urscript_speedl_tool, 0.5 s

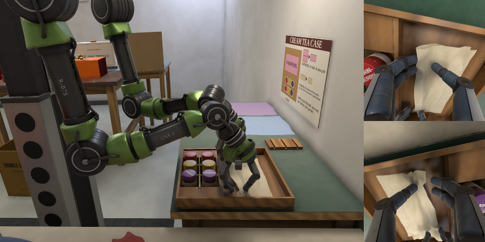R 147 452 627, 0 100 -1, -99 1 16, 25, tips 0 -22 146, 12 20 146, -12 21 146. L 158 452 795, 0 100 0, 100 0 2, 25, tips 0 22 145, 12 -21 147, -12 -21 146. Base. Camera 487, -2 35 93, 100 5 0

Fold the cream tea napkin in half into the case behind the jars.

speedl(in_tool([0.002, 0.024, -0.050, 0.00, 0.00, 0.00]), a=5) # right
rq_move(204) # right
set_thumb([0.000, 0.000, 0.000]) # right
set_index([0.000, 0.000, 0.000]) # right
set_middle([0.000, 0.000, 0.000]) # right
speedl(in_tool([0.003, -0.025, -0.051, 0.00, 0.00, 0.00]), a=5) # left
rq_move(204) # left
set_thumb([0.000, 0.000, 0.000]) # left
set_index([0.000, 0.000, 0.000]) # left
set_middle([0.000, 0.000, 0.000]) # left
set_base([0.000, 0.000, 0.000])
